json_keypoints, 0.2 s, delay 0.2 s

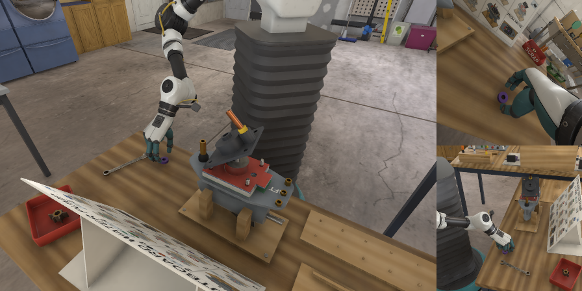R 227 -500 33, 0 0 -100, 71 -70 0, 42, tips 15 18 124, 24 75 126, 6 75 125, -10 40 66, -22 40 59. Base. Camera 891 -458 562, -77 18 -61, 21 98 1
{"arm": {"points": [226.3, -499.5, 152.9, 204.5, -478.3, 32.8, 248.5, -521.8, 33.0], "thumb": [14.7, 18.2, 124.4], "index": [23.9, 75.1, 125.5], "middle": [6.1, 75.0, 125.4], "ring": [-9.6, 39.9, 65.9], "little": [-21.6, 39.6, 59.4]}, "base": [0.0, 0.0, 0.000]}

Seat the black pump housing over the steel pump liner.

{"arm": {"points": [227.0, -499.2, 147.3, 205.1, -477.9, 27.2, 249.1, -521.4, 27.4], "thumb": [14.6, 18.0, 124.4], "index": [23.9, 75.2, 125.5], "middle": [6.1, 74.9, 125.5], "ring": [-9.7, 39.9, 65.8], "little": [-21.3, 39.6, 58.7]}}
